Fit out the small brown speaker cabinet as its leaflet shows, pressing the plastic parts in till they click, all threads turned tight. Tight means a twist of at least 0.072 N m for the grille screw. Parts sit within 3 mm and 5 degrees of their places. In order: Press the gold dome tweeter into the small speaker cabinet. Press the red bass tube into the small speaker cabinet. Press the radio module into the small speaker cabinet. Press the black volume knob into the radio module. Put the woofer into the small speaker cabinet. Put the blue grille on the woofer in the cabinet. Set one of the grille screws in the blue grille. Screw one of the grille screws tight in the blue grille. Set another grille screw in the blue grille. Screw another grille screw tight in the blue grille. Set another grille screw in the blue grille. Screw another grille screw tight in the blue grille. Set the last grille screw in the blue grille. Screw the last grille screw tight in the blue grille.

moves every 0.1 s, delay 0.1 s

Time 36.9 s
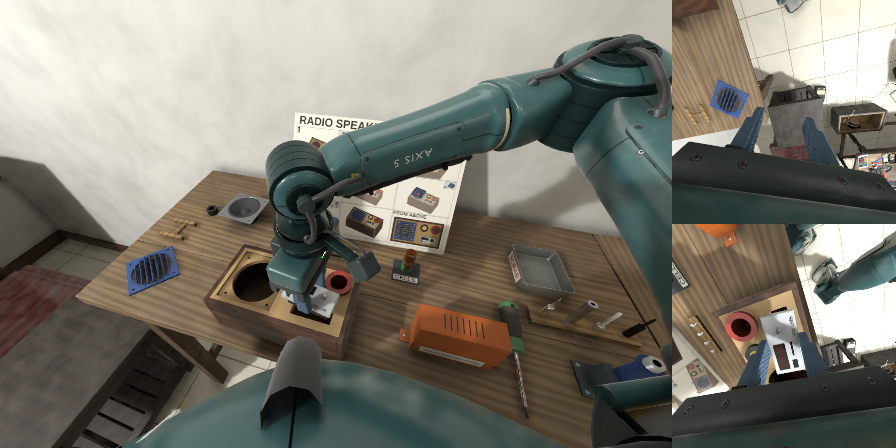C545 R491592302500600500464499407039e563523315 L381566291500600500434500425052e364537223 E493545

hold
hold
hold
R499507500500500498500
R499513500499500496500
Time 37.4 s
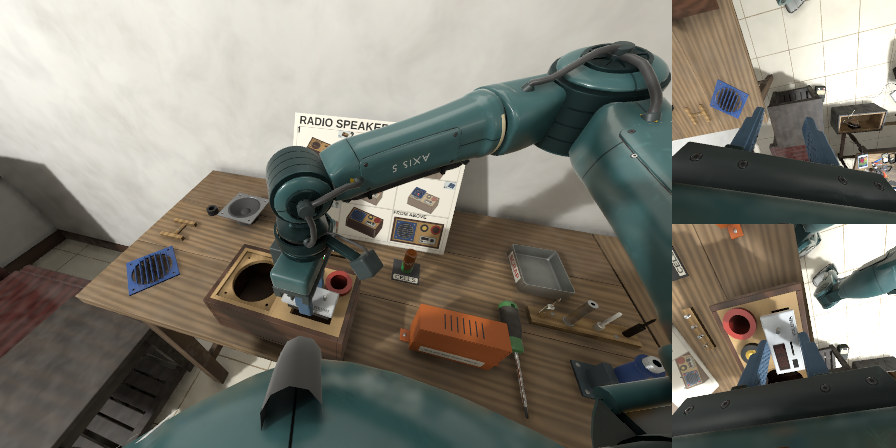C545 R491593302500600499469499405039e563523315 L381566291500600500434500425052e364537223 E493545

R499514500498500495500
R500510499498500495500
R501506499
hold
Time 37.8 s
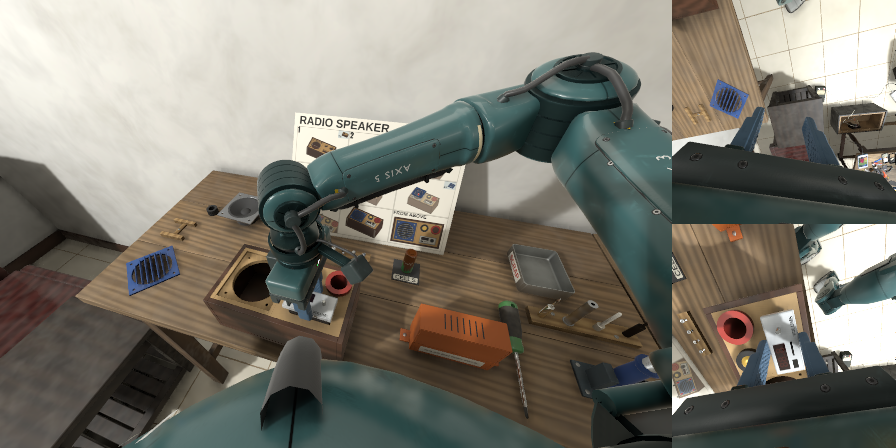C545 R491597302506600498469500405039e559525316 L381566291500600500434500425052e364537223 E493545

hold
R501504500
R501503500e499499500
R501500500e497495499
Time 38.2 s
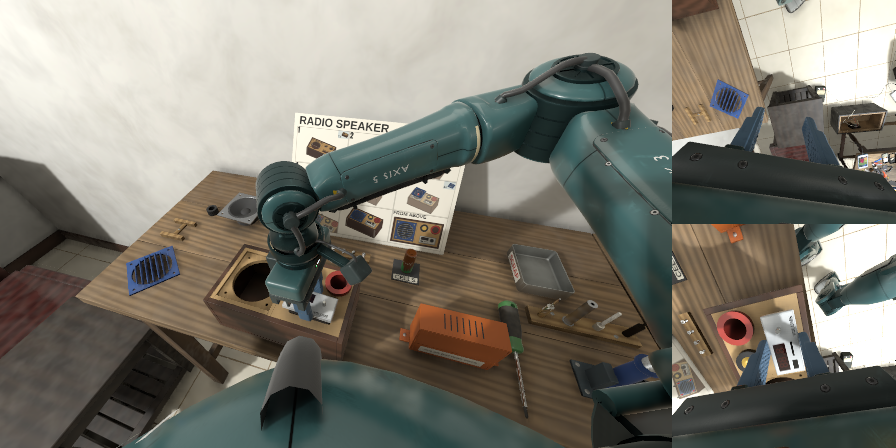C545 R491597302506600498469500405039e559526316 L381567291500600500434500425052e364537223 E493545

R501495500e499495499
R500491500
R500489500
R500493500
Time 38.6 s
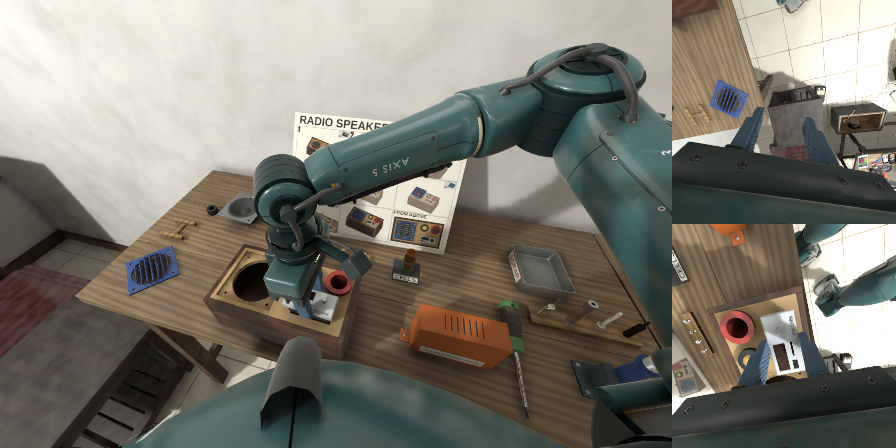C545 R491595302507600497469499405039e559524316 L381566291500600500434500425052e364537223 E493545

hold
hold
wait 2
R502505500501500501500
R504510499502500503500
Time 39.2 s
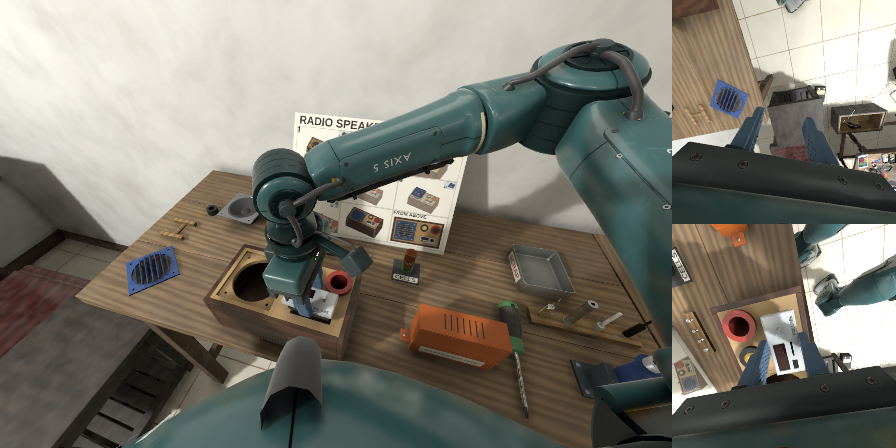C545 R491594302507600497469499405039e559523315 L381566291500600500434500425052e364537223 E493545

R502511499502499504500
R500509499502499504500
hold
hold
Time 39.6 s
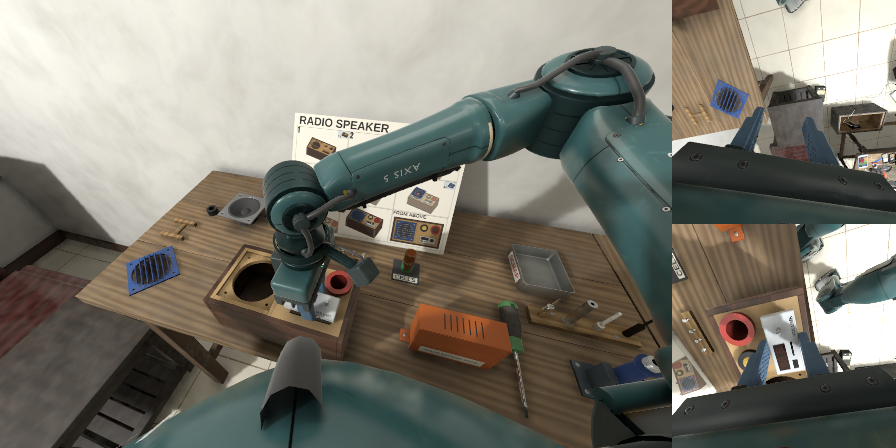C545 R492597302503600500470501405039e561524316 L381566291500600500434500425052e364537223 E493545

hold
hold
R501501500
R501497500
R501492500
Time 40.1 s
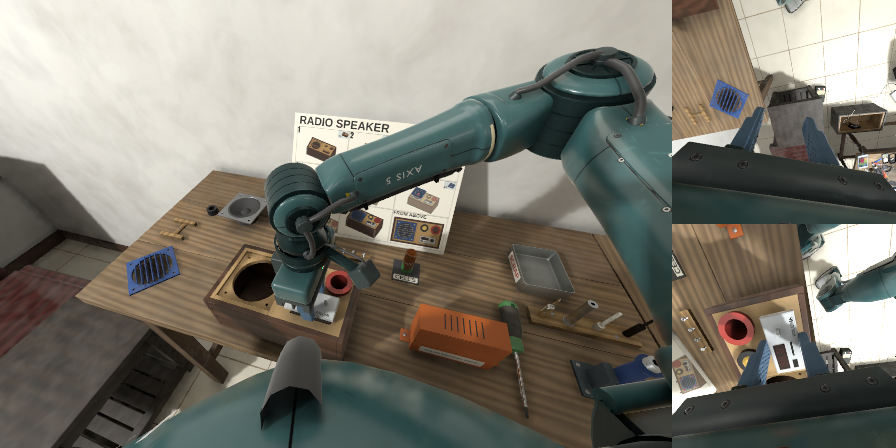C545 R492597301502600501470501405039e562524316 L381566291500600500434500425052e364537223 E493545

R500490500
R500493500
hold
hold
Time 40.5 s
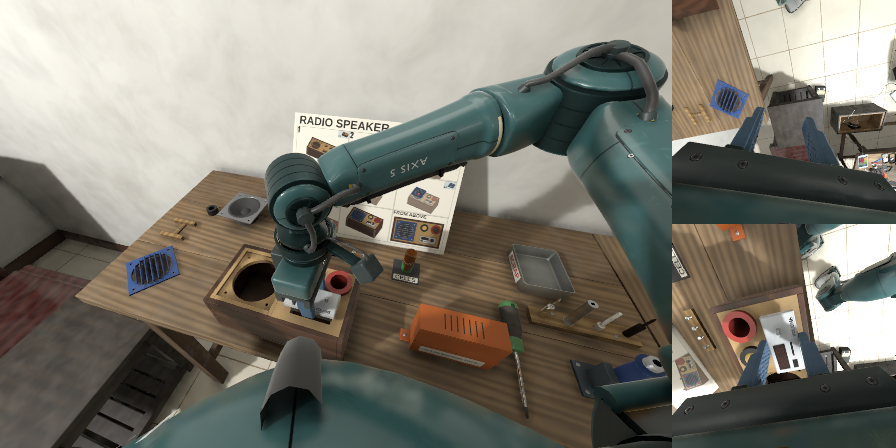C545 R492594301502600500470501405039e563523315 L381566291500600500434500425052e364537223 E493545

hold
hold
R498505500
R497511500
R498512500500501499500
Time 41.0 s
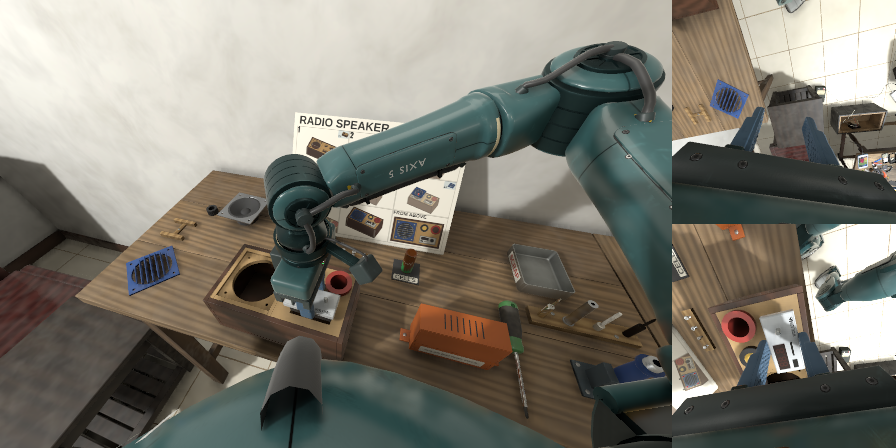C545 R492595301502600500470501405039e562523315 L381566291500600500434500425052e364537223 E493545

R499509501
hold
R500501500
hold
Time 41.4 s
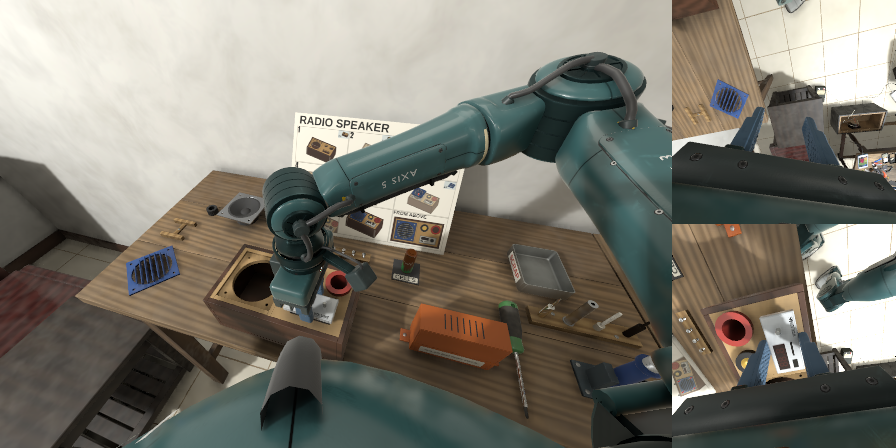C545 R491598302503600500469501405039e561525316 L381566291500600500434500425052e364537223 E493545

hold
R500507500
R500514501
R500515500
R500511500
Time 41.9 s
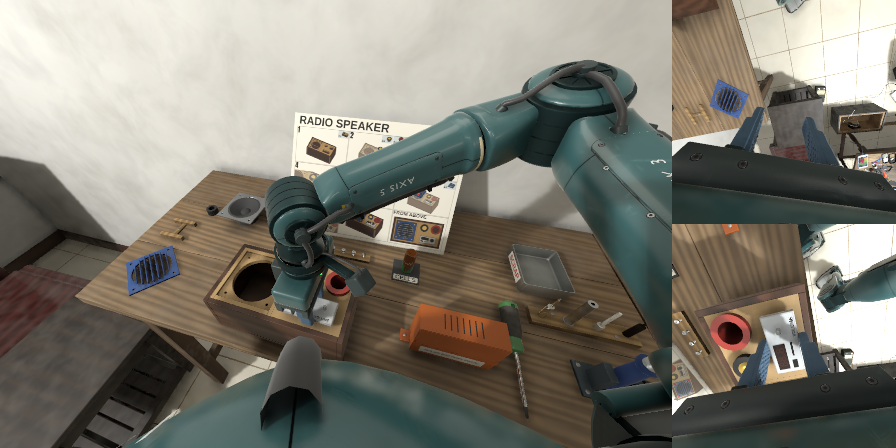C545 R491602302503600500469501405039e560527316 L381566291500600500434500425052e364537223 E493545

R500509500
R500513500
R500515500
R500518500
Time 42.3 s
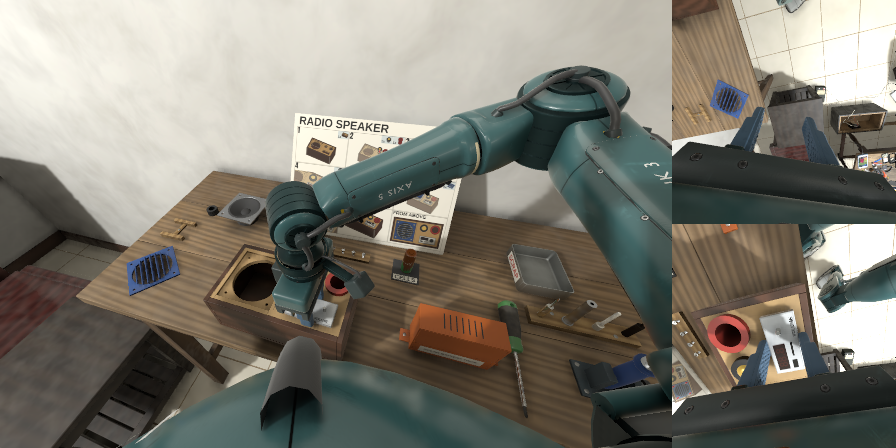C545 R491603302503600501469502405039e560528317 L381566291500600500434500425052e364537224 E493545

hold
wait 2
R500512500
R500507500
R500503500e500498500
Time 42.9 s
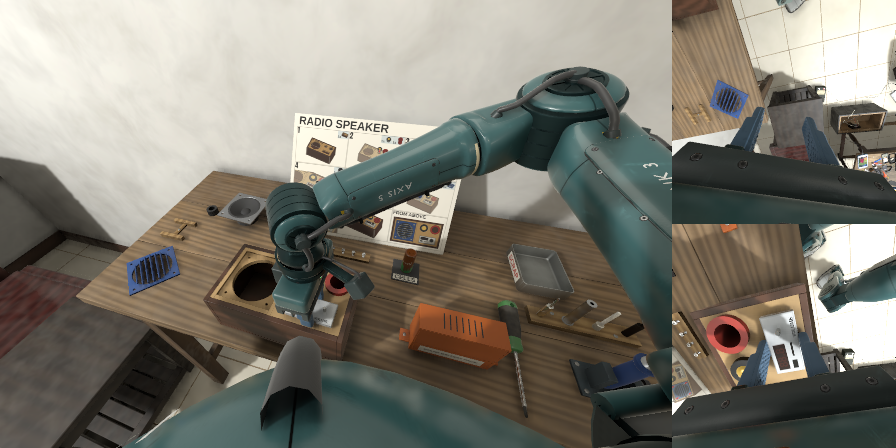C545 R491603302503600501469502405039e560528317 L381566291500600500434500425052e364537224 E493545

R500499500
R500498500
hold
hold
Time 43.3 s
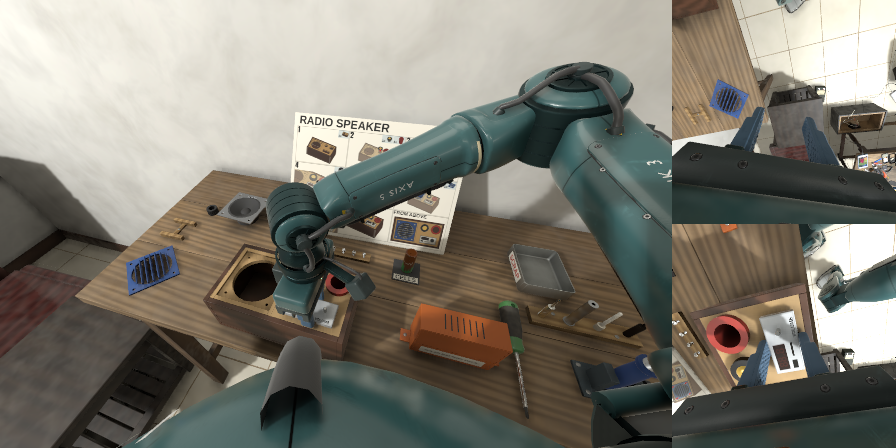C545 R491603302503600501469502405039e560527316 L381566291500600500434500425052e364537223 E493545

R500499500499500500510
hold
R500500500
hold
hold
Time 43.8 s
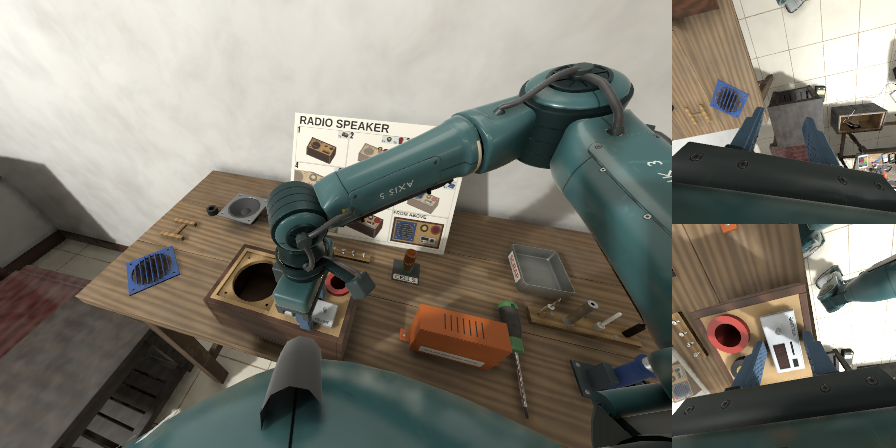C545 R491603302502600500469501405049e560527316 L381566291500600500434500425052e364537223 E493545

hold
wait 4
R507489500501501500500
R517478502501504500500
R532475505500511500500
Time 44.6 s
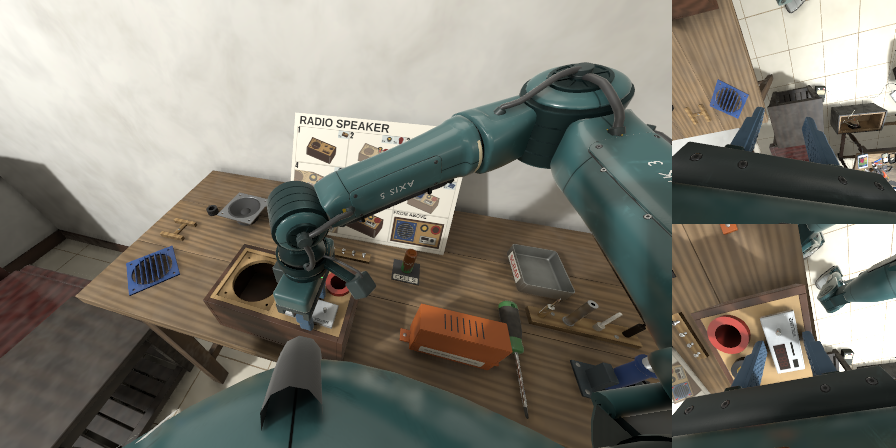C545 R492602302503600500469501405049e561527316 L381567291500600500434500425052e364537223 E493545

R544479507499517500500
R551482507500520500500
R553484507500520500500e558491478
R554485507500520500500e557492472
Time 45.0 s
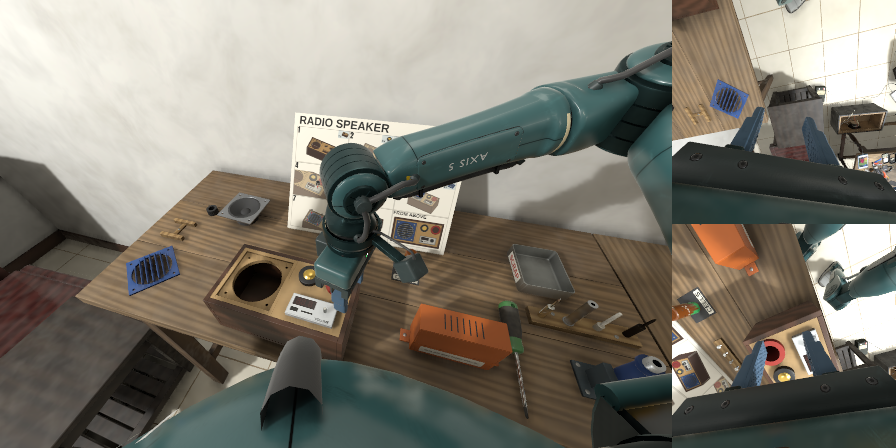C545 R509592304502600500449501414049e581522311 L381566291500600500434500425052e364537223 E493545

R553486508500520500500e556496467
R553486508500520499500
R553485508500520499500
R553485508500520500500
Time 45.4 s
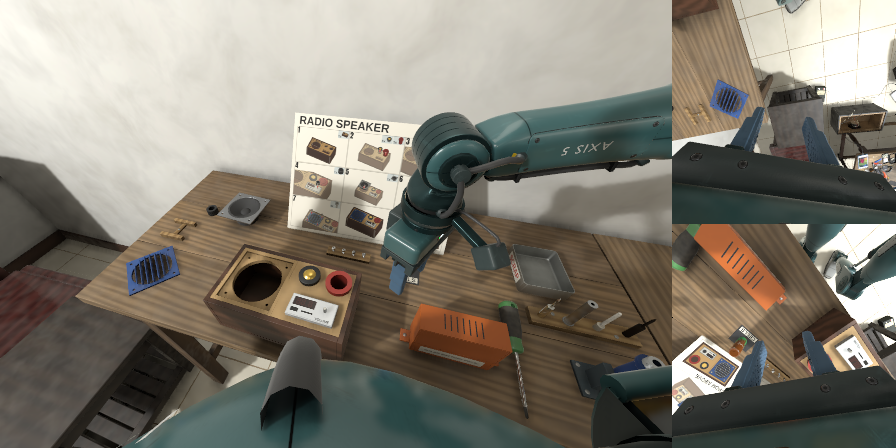C545 R532586306501600500426501433049e605520297 L381567291500600500434500425052e364537223 E493545

R553485508500520500500
R553485508500520500500
R553485509500520499500
R553485509500520499500
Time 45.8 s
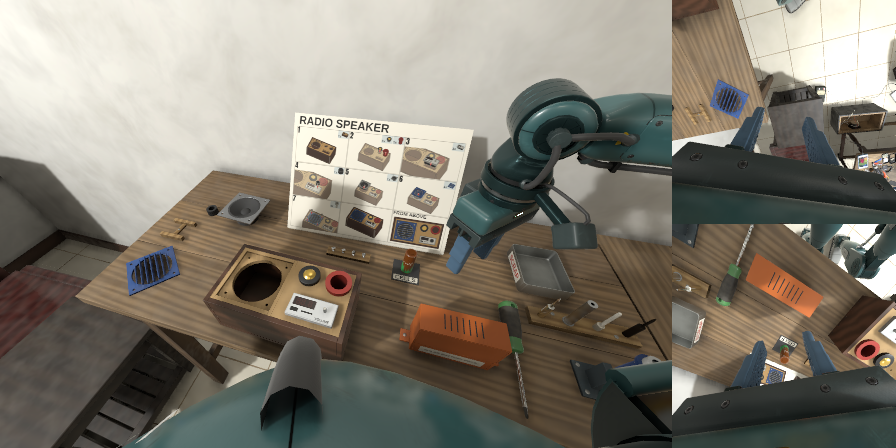C545 R555579309500600500409500458049e622525277 L381566291500600500434500425052e364537223 E493545

R553485509500520499500
R553485508500520499500
R552486508500520499500
R549486508501521500500
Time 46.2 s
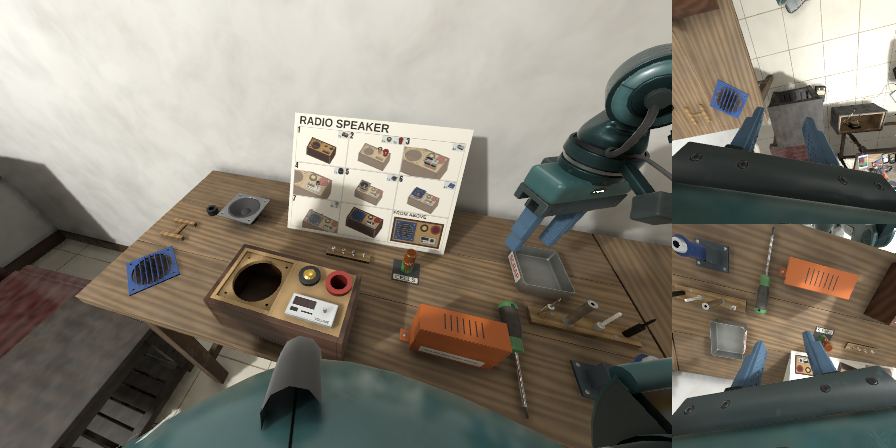C545 R577573312500600499401500487049e630532261 L381566291500600500434500425052e364537223 E493545

R544488508501520499500
R537489506500520499500
R529492505500519499500
R517495503501512500500
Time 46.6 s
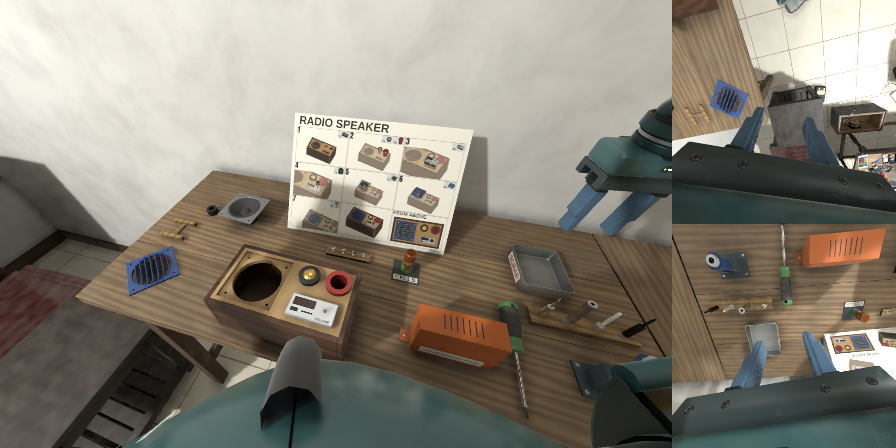C545 R596568314500600500401500517049e632536253 L381566291500600500434500425052e364537223 E493545

hold
hold
hold
hold
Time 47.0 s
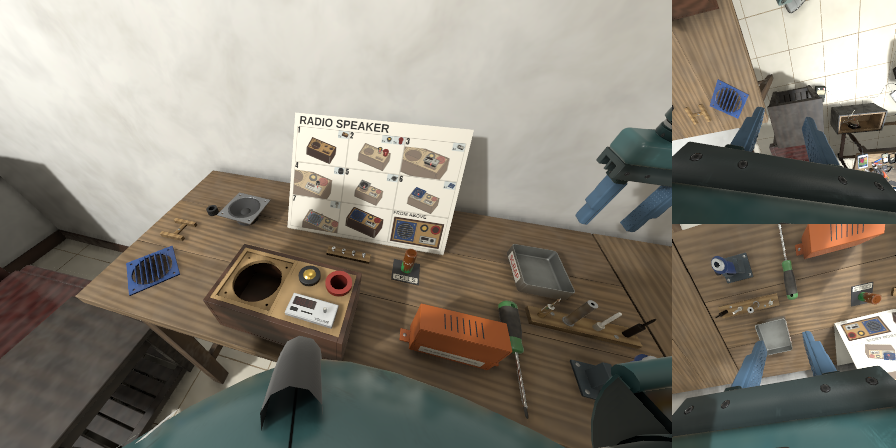C545 R600566315499600501404499527049e632536252 L381566291500600500434500425052e364537223 E493545

hold
R499500501
hold
hold
hold
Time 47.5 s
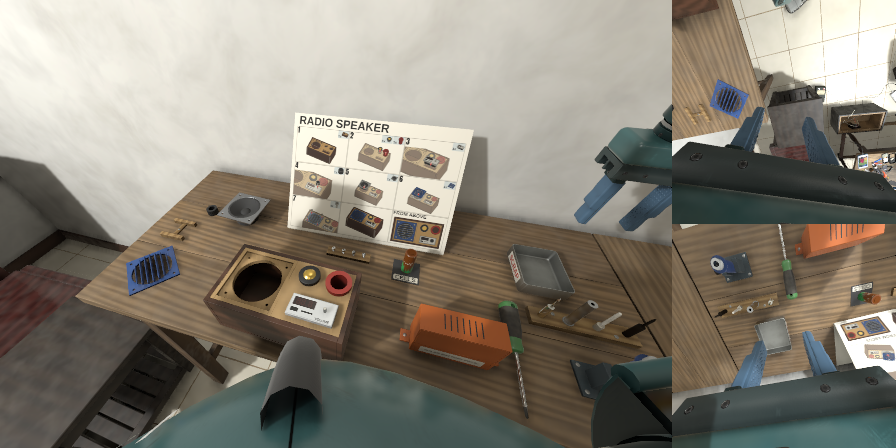C545 R600566315500600501404499527049e632536252 L381566291500600500434500425052e364537223 E493545

B499501496
B498505485
R500500500 B497510469
B497515454
B496518442
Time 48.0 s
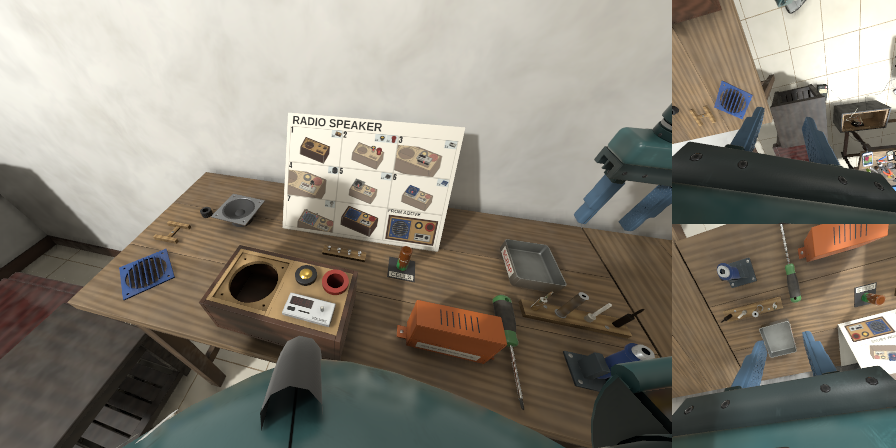C545 R600566315500600500404499527049e632536252 L381566291500600500434500425052e364537223 E493545

B496521433
B495523428
B495523429
B496520435
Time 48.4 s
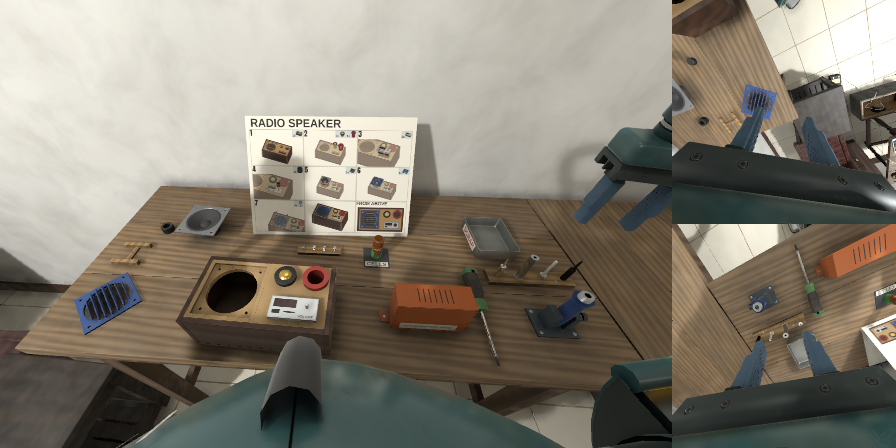C545 R600567315500600501404499527049e632536252 L381566291500600500434500425052e364537223 E493545

B497518443
B497514455
B498509471
B499504487
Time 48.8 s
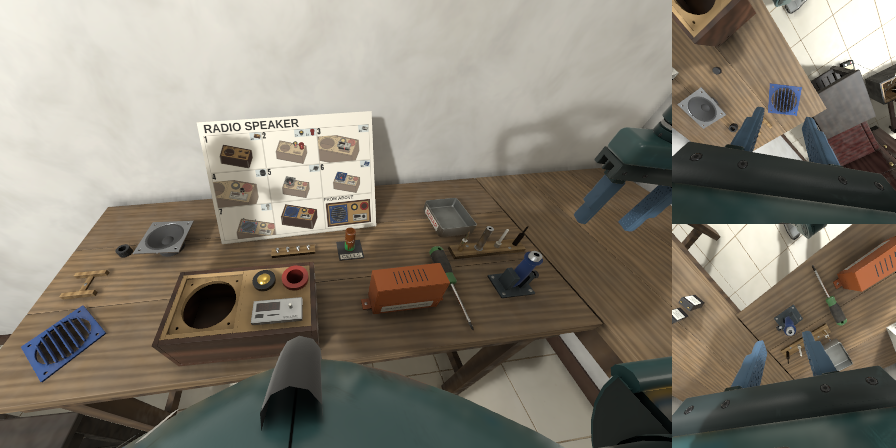C545 R600566315500600501404499527049e632536252 L381567291500600500434500425052e364536223 E493545

hold
hold
hold
hold
